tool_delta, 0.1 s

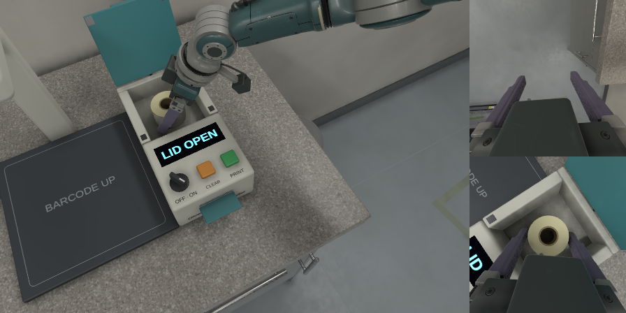R -134 544 400, -45 89 9, 20 0 98, 71. L 202 406 -42, 0 100 0, -46 0 89, 80. Camera 1514, -1 88 48, 100 2 0

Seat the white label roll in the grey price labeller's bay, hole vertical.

R502500489500500500500 L500500500
